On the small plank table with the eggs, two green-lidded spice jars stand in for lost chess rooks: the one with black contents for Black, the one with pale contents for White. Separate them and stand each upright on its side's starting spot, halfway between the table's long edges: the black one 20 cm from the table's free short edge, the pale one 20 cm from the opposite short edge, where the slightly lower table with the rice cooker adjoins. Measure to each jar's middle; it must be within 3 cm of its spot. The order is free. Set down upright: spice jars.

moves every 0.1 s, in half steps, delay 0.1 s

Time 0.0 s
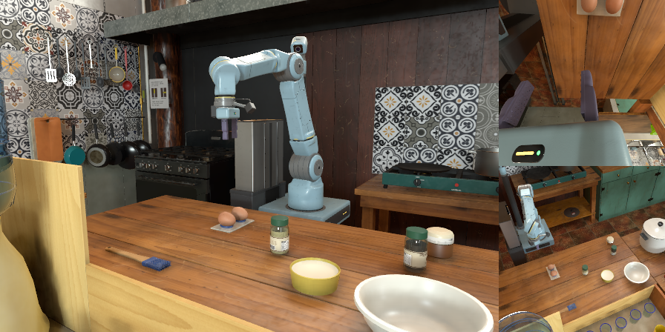C509 R483523533501600498470498405072e537461593

hold
R507502494
R514504484
R531506467497502497500
R549510450496506493500
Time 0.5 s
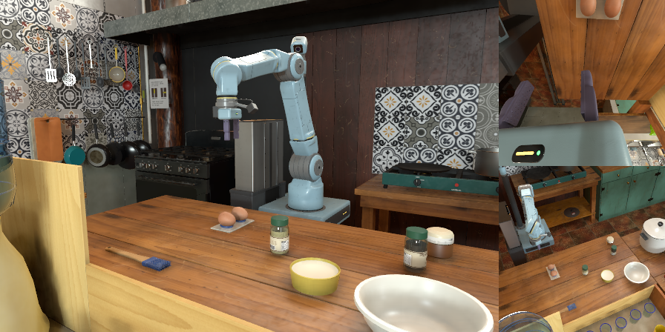C509 R485523531501600498469498405072e538462593

R564514436494510491500
R574516425491512488500
R577518422490514484500
R580520419490514484500
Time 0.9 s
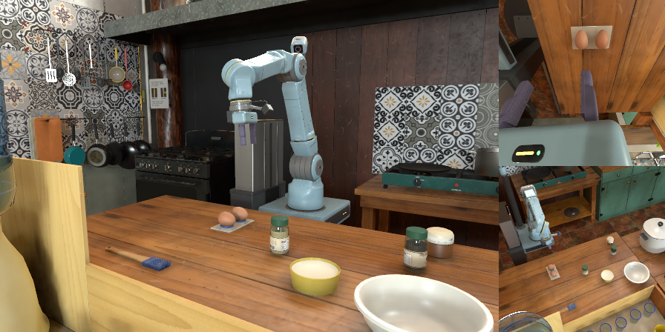C509 R502527514510599491460496408072e539463587

R580522419490514484500
R580522419490514484500e498512468
R577522420490514484500
R577524420488514485500
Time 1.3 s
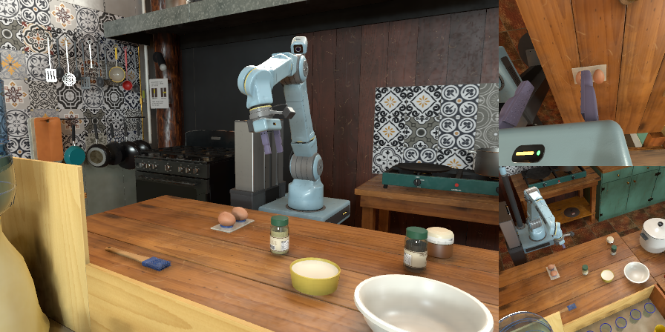C509 R519532497520596482450495414072e540465579

R580526419488514485500
R577526420488514485500
R575528421488514485500
R577530422490512484500
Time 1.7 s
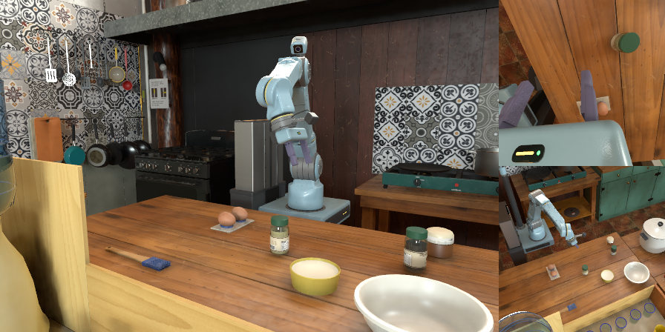C509 R536537480529592472440494420072e542469570

R579532420490514484500e505526453
R575532421488514485500
R575534421488514485500
R575536421488514485500
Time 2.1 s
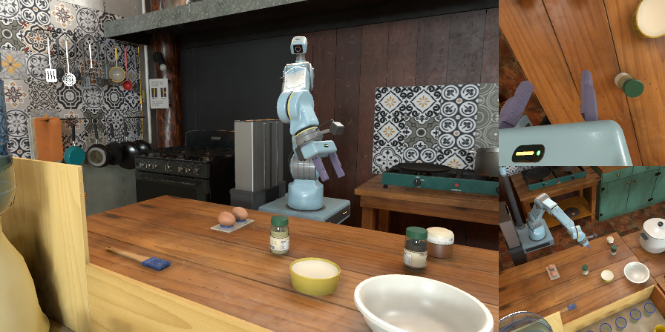C509 R553544462536585462432496427072e544476558

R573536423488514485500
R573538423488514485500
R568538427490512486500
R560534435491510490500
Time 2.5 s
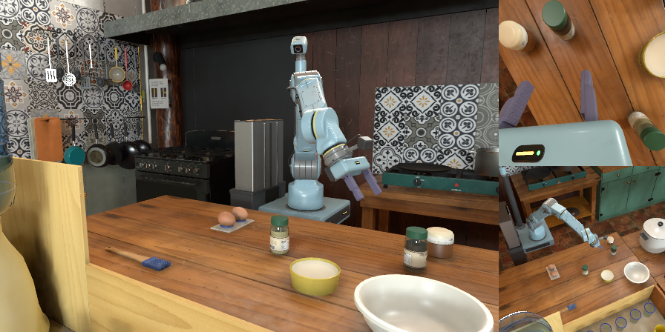C509 R569553446541578452425499434072e549485547

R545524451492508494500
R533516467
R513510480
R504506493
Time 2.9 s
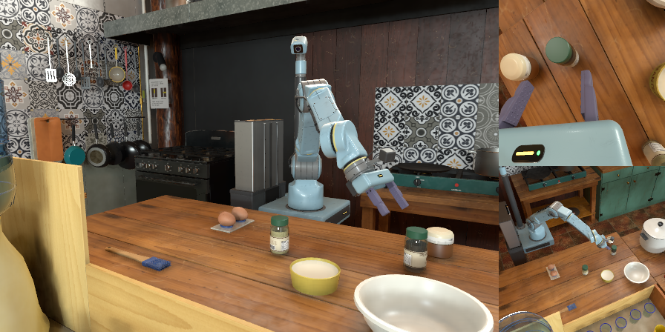C509 R577557438541575449422500437072e553490541

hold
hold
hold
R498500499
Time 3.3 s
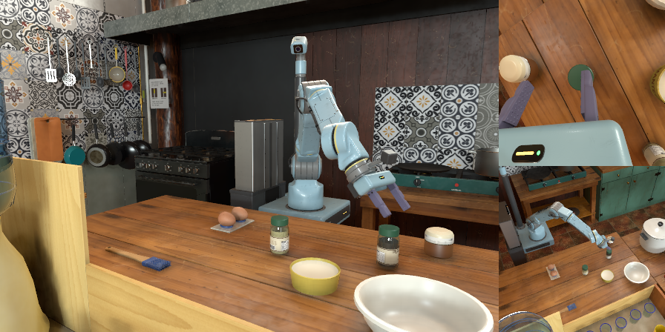C509 R577557438541575448422499437072e552490541

R492506492
R486518485
R480542480e478532477
R482558478
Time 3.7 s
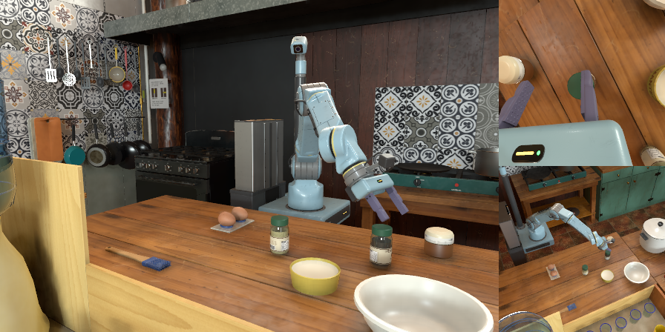C509 R575559436541575449422499437072e552492539

R491564488
R504574501
R510588506
R507598504511500501460
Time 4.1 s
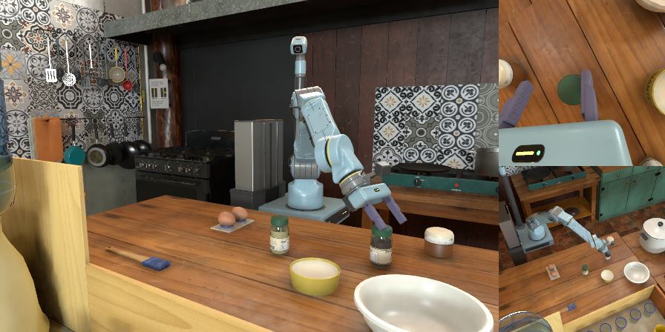C509 R573563434542572444422497437072e548496536

R502508491502500500500
hold
R502508491502500501510
R503508503
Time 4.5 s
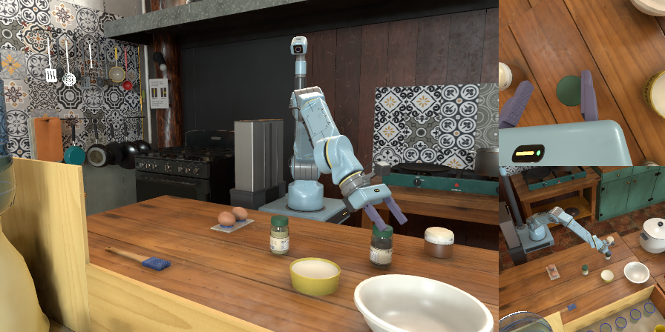C509 R573563433542571444422497437070e547496537

hold
hold
R498500500500500502500
R489506497507500502500
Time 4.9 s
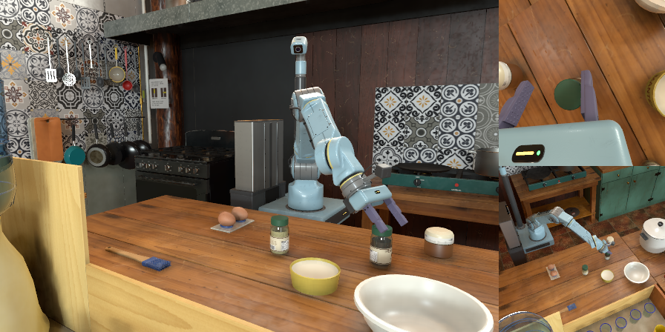C509 R573564433542572444422497437072e548496537

R481514497513498503500
R480530503
R488542509
R500544515
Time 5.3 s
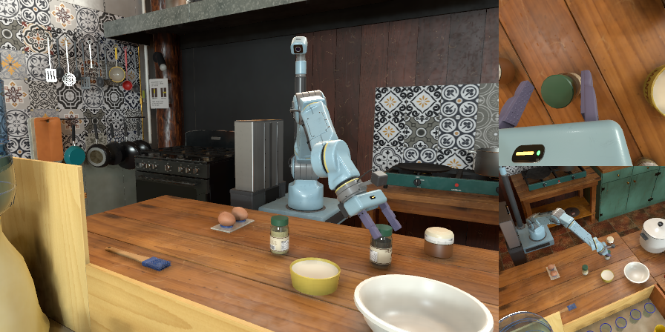C509 R570569434541575449423499437072e547499534

R508540514
R506526509
hold
R500500500
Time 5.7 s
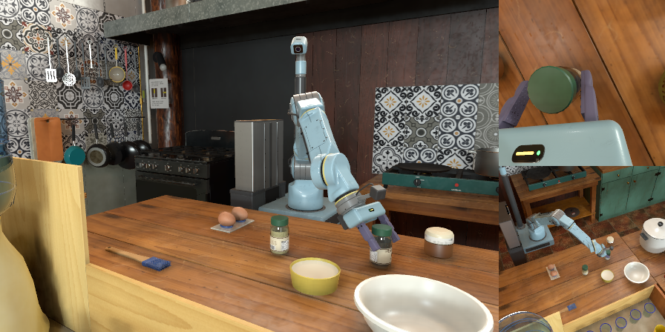C509 R571575435541575449423499437072e546500534

R500498500500500500460
R500500500500500500460
R500500500500500500460
R500500500500500500460
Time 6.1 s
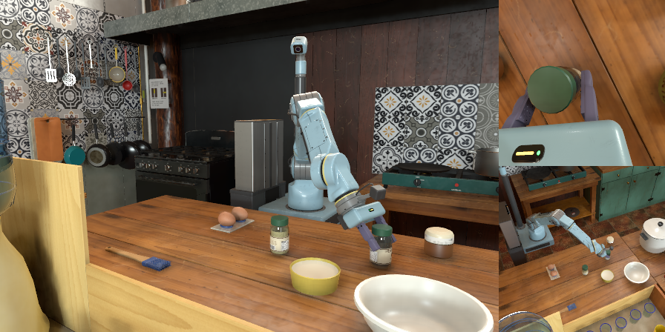C509 R571575435541575449423499437050e546500534

R500500500500500500460
R500500500500500500490
R500498500500500500490
R500490500500500500490
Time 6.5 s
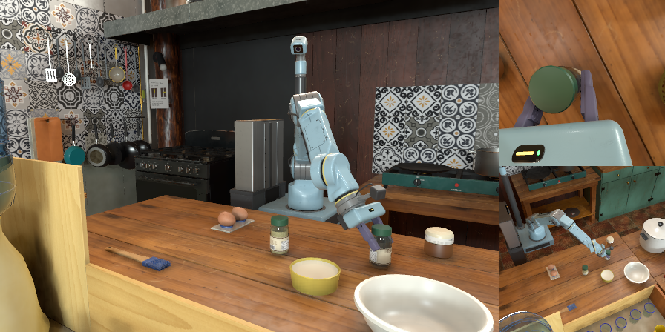C509 R571575435541575449423499437045e546500534

R500474500
R500454500
R498434500
R491418506e502464524
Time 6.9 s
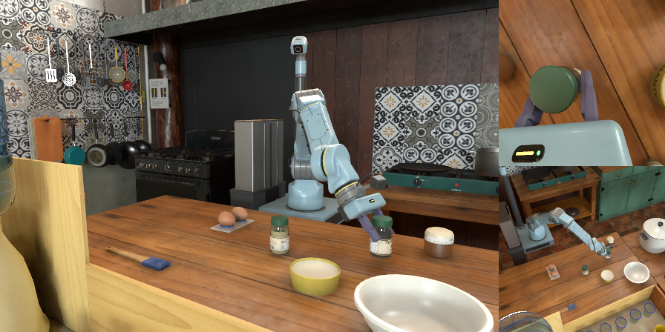C509 R571566435541575449423499437045e548496537

R482412511
R472420513
R471436516
R474454513
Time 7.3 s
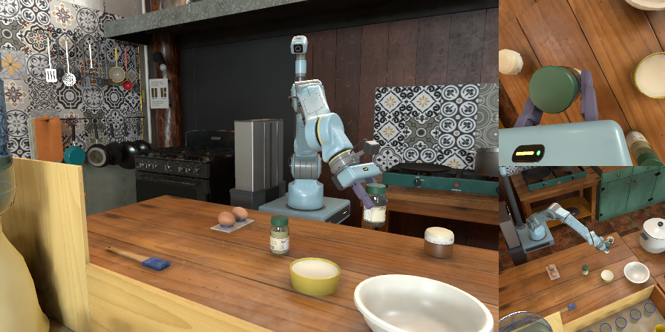C509 R566550438541575449423499437045e547490541

R482472509
R493488504
hold
hold
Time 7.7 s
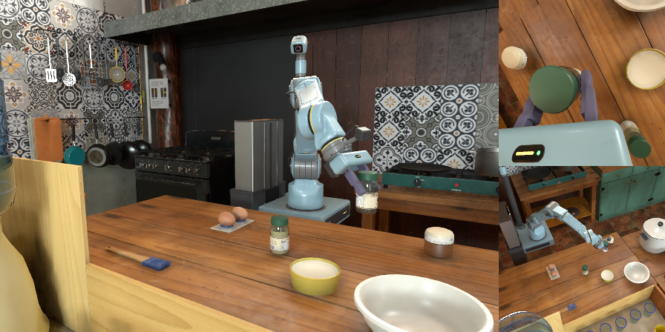C509 R563545440541575449423499437045e546487545

hold
hold
R489500507
R475498515500502500500
R453496527500508500500
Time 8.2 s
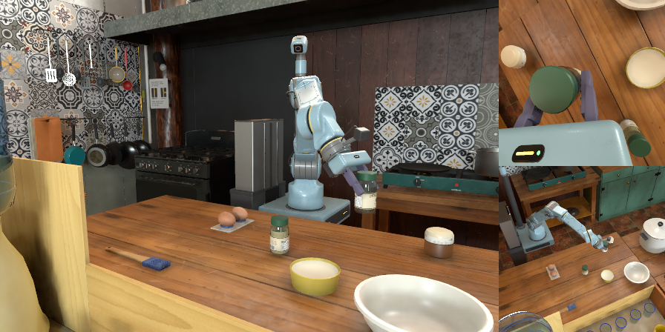C509 R561545441541575449422499437045e545486546

R436496539500514500500
R417494548500522498500
R406492553500528498500
R403494556502532500500e479464553
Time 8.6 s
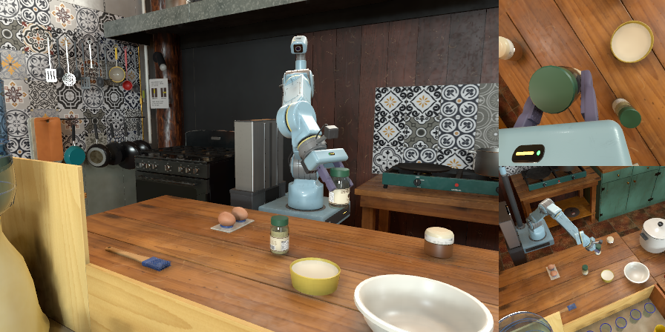C509 R547544449535575444415500447045e542481552

R403494556502532501500e482468552
R403496556500532500500
R403498556500534500500
R405498555500532500500
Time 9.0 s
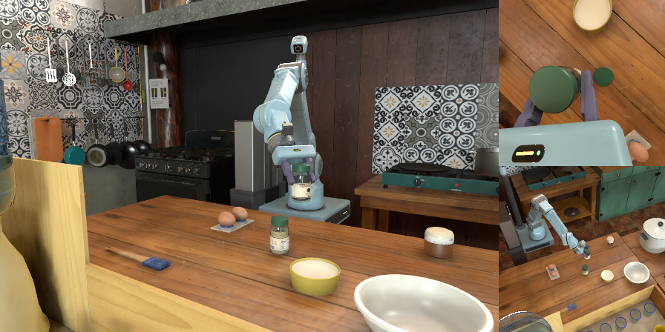C509 R522543463518575436404500473045e537472566

R405498555500532500500
R403500556500534500500
R401502558500534502500
R403504558500532502500e484492527
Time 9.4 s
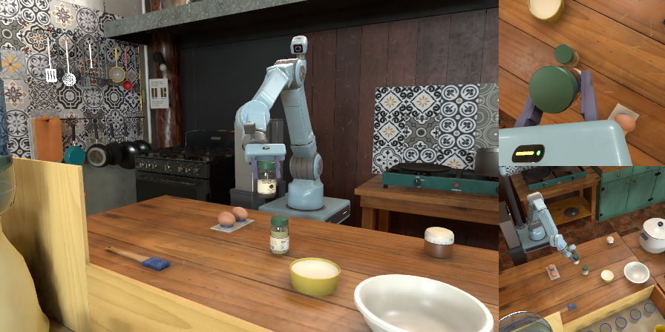C509 R502543475501575434400499497045e535469573

R401506558500534500500
R401506556500532500500
R403506558500532500500
R403510558500534500500
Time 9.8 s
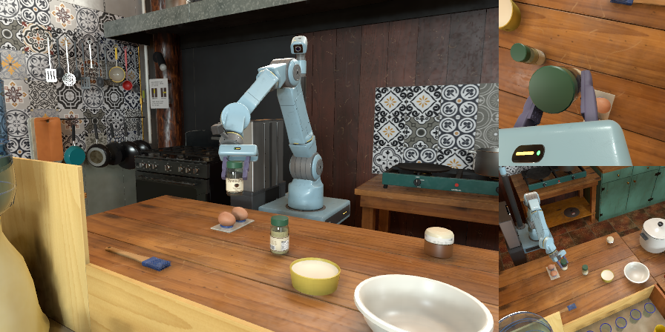C509 R480545487485575436402499521045e532468577

R402512560500534500500
R407514557500532500500
R404516560500534500500e472508503
R403518558500532500500
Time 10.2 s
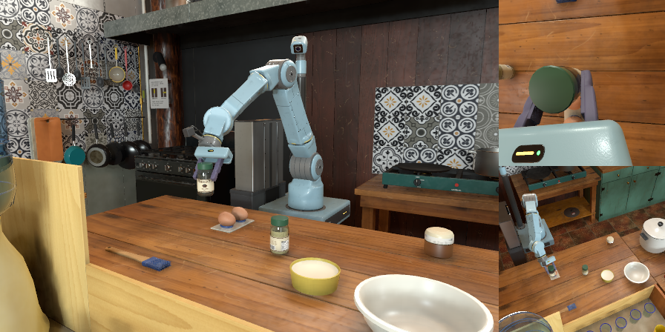C509 R462547499472575440409500543045e529469577

R403520558500532502500
R407520557500532502500
R406522559500534500500
R406524559500534500500
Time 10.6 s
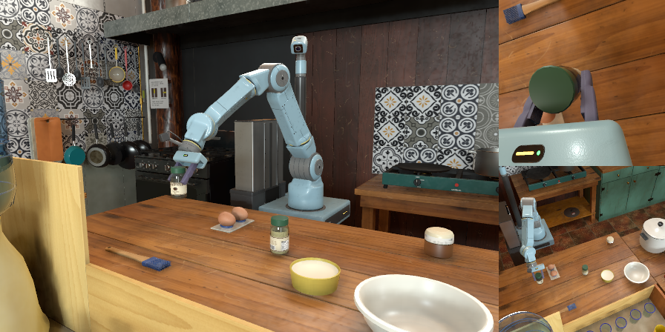C509 R441552511458575449423499563045e522472576

R410528558500532500500
R410534558500532500500
R413540555500528502500e451536488
R424550549500522502500e442536500
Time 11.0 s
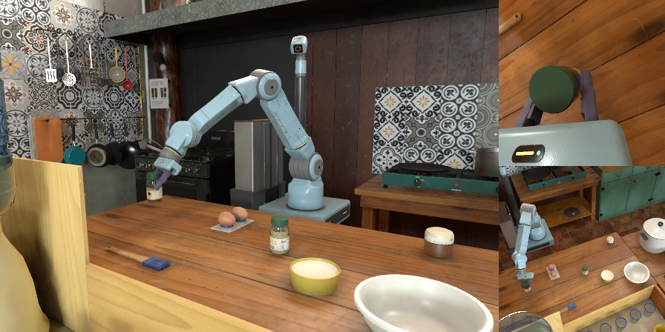C509 R418560525446575462442499582045e511481571

R442554538500512500500e442534509
R466550521498506500500e454526514
R486544510
R499532502
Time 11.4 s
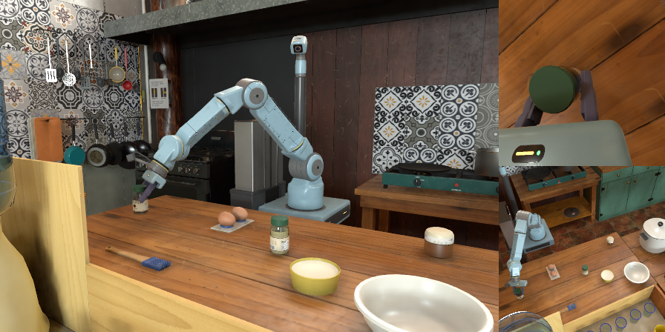C509 R409571531443575466448500585045e501487573

R500524500
R500512500
hold
hold
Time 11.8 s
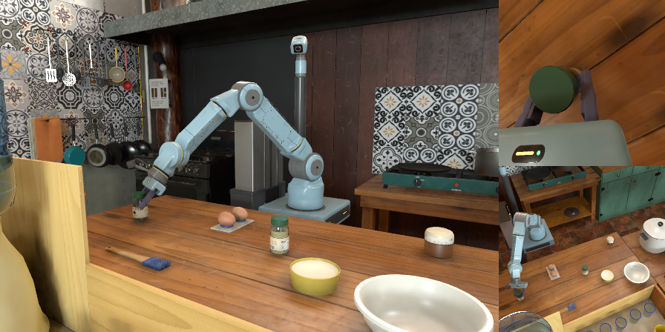C509 R409574531443575466448499585045e498488574

hold
R502498500500500500527
hold
hold
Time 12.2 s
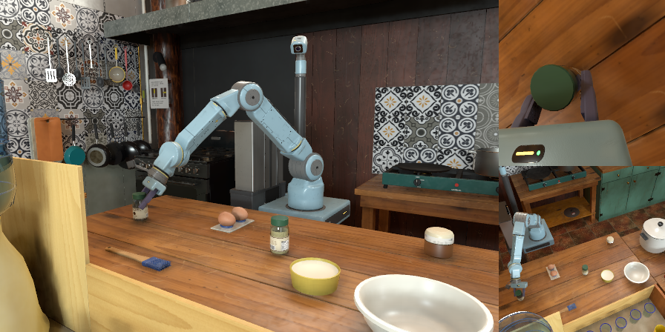C509 R409574531443575466448499585058e498488574

hold
hold
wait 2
R503492505
R507482513
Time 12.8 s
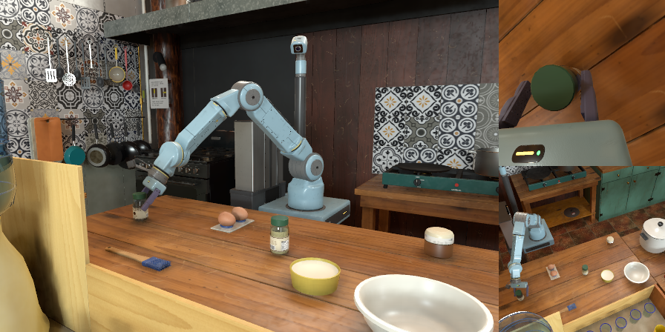C509 R409574531443575466448499585072e499487575

R514464521
R519448526
R524436523
R524438521
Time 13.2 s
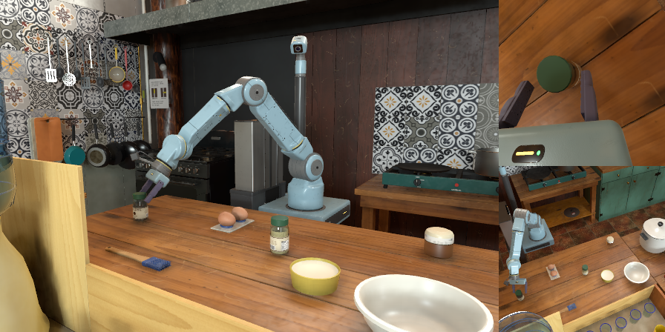C509 R413565536443574465448499585072e506480577

R518454514
R511472510
R505488503
hold
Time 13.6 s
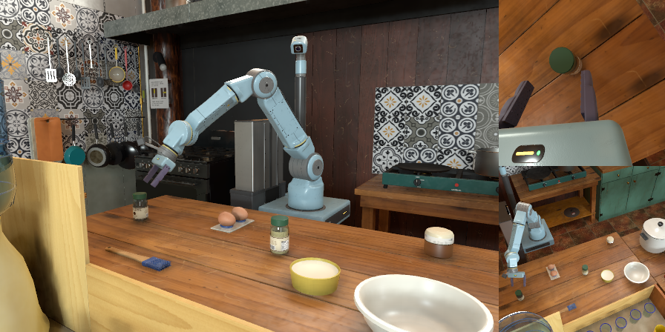C509 R416556538443575465448500585072e511477578

hold
R511498493
R523496484500498500500
R540494469500494500500
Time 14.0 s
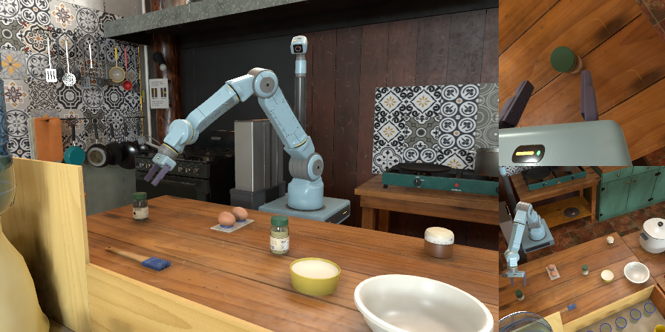C509 R417556538443575466448500585072e512476577

R556494459500488500500
R575492446500484500500
R584490439500480500500
R584492435502478500500
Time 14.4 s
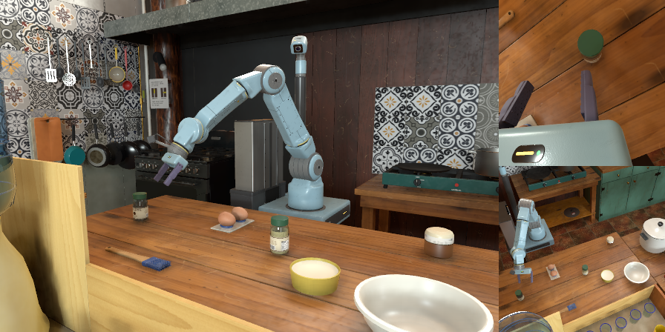C509 R429554529446575461441500581072e519473577

R587492436502478500500e536484503
R587494436500478500500e532486504
R587494436500478498500e533488500
R587498436500478498500
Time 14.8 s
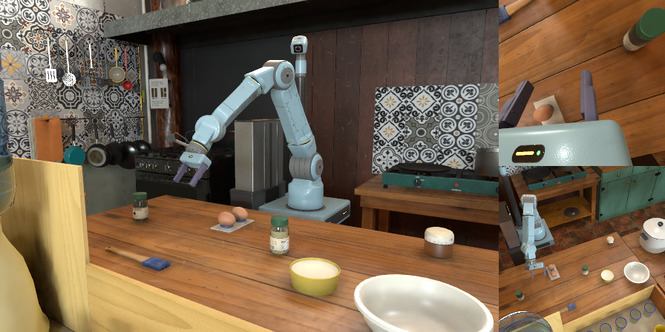C509 R450553514454575452427499568072e529469577

R589500436500478500500
R587500436500478500500
R587500436500480500500
R587504436500480500500
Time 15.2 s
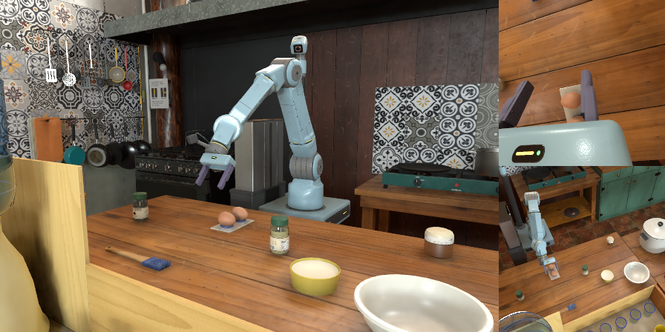C509 R467552501462575446418499557072e534468576

R591504435500478500500
R585506439500478498500
R585508439500478498500
R587510436500478500500
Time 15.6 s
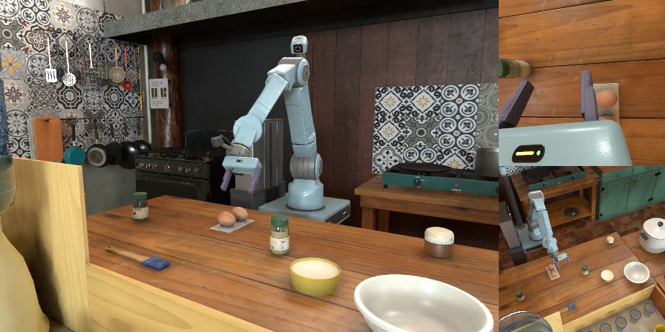C509 R489554486472575440409500541072e541469571

R587512436500478500500
R577512445502482500500
R565510454500486500500e517510477
R549506467e513508484
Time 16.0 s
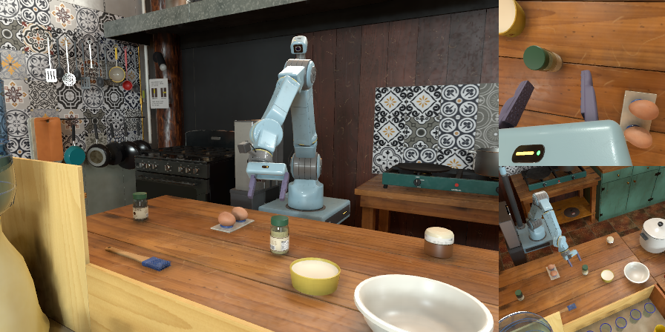C509 R506556474481576437404499528072e546471565

R528504478
R514500490500498500500
R503500497
hold
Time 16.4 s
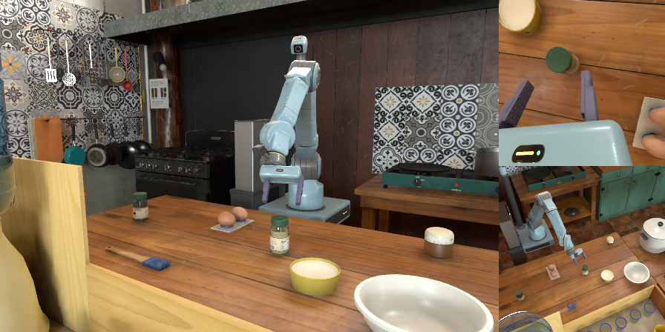C509 R512557470483575437403499525072e548472563

hold
R501512496
R499526488
R500546475
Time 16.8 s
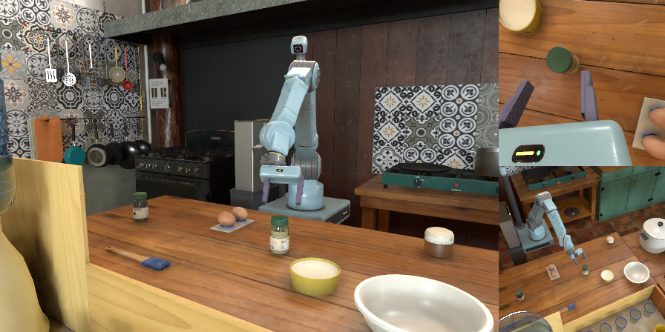C509 R512558469483575436403499525072e547472562

R500560469
R502560467
R502550468
R504536474
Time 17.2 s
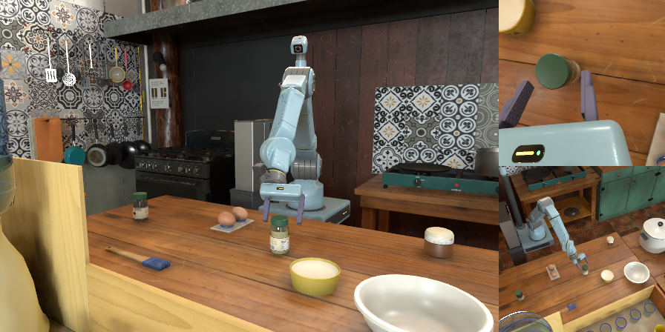C509 R512569463483576437403499525072e542479555

R503524481
R501510489
hold
hold
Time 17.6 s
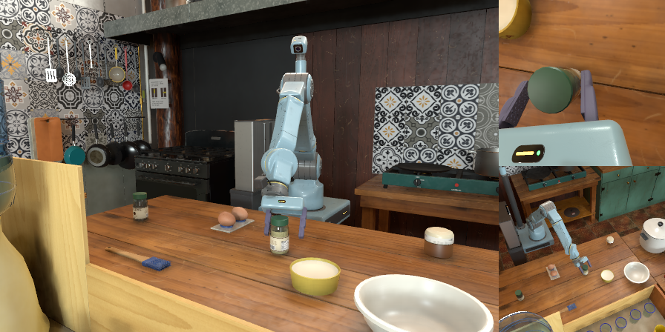C509 R512575459483575437403499525072e540483550

R500500502500500500460
R500500500500500500460
R500500500500500500460
R500500500500500500460
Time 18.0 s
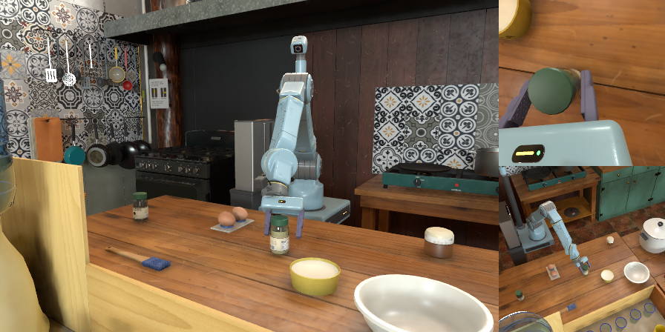C509 R512575459483575437403499525053e540483550

R500500500500500500460
R500500500500500500490
R500498500500500500490
R500490500500500500490
